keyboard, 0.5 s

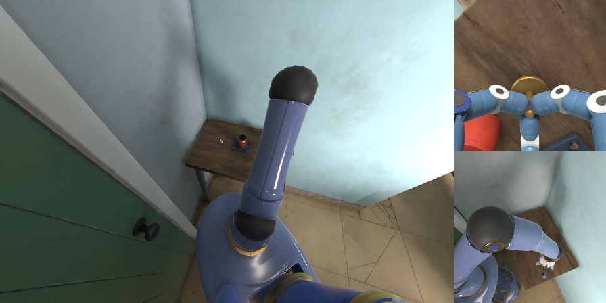R 241 690 487, 0 100 1, -99 0 -10, 4, tips 0 -10 133, 8 5 133, -9 5 132. Base. Camera 1545, 0 81 59, 100 0 0

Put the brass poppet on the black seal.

> a75 r53 w51 x4 thumb 0 1 -1 index -2 -2 -2 middle 2 -1 -1
